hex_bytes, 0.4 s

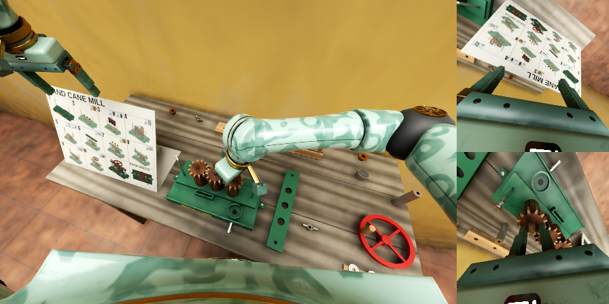R 13 464 237, -11 99 13, -75 0 -66, 25. L -398 281 384, 0 99 15, -100 -1 6, 110. Base. Camera 621, 0 82 57, 100 0 0

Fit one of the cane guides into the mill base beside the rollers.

7B95EA63282B8289AB684800800800800800800000800800800
